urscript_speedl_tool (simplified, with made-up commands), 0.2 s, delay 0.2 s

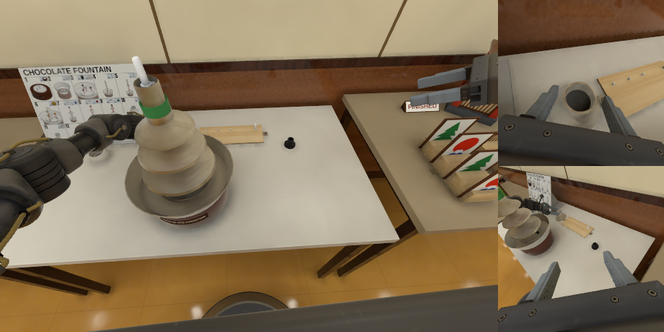R 366 250 402, -66 57 49, 59 0 80, 73. L -301 575 663, 37 60 71, 89 0 -46, 73. Base. Camera 641, 0 78 62, 100 0 0

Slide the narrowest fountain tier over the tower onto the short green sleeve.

right: speedl(in_tool([0.000, 0.000, 0.000, 0.00, 0.00, 0.00]), a=5)
right: rq_move(86)
left: speedl(in_tool([-0.002, 0.000, 0.008, 0.00, 0.00, 0.00]), a=5)
left: rq_move(86)
set_base([0.000, 0.000, 0.00])
